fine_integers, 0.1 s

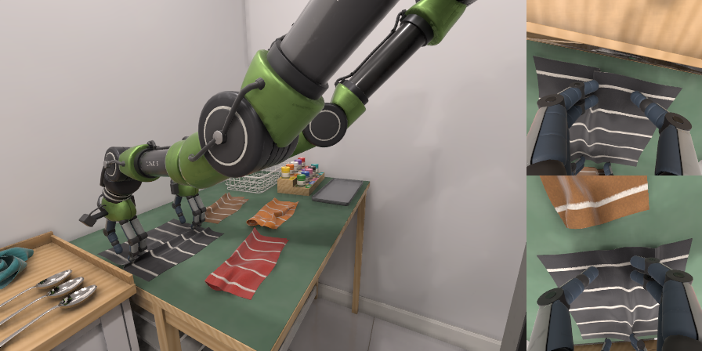R 721 -58 809, 0 0 -100, -99 11 0, 45, tips 0 -32 146, 12 31 147, -12 30 147. L 745 137 809, -2 0 -100, 100 3 -2, 45, tips 0 32 145, 12 -30 147, -12 -30 146. Base. Camera 182 462 1127, 45 -86 -25, -89 -45 -4
72128,-5796,80939,20971,-23346,-44,4476,0,-3153,14552,1152,3058,14653,-1151,3008,14659,74463,13655,80908,-21785,-22479,188,4485,0,3192,14550,1152,-2992,14709,-1152,-3014,14638,0,0,0

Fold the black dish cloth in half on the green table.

71673,-5761,81063,21040,-23428,142,4589,0,-3123,14537,1152,3107,14659,-1151,3025,14679,74467,13687,80934,-21780,-22480,197,4594,0,3218,14582,1151,-3073,14703,-1151,-3142,14618,13,1,3
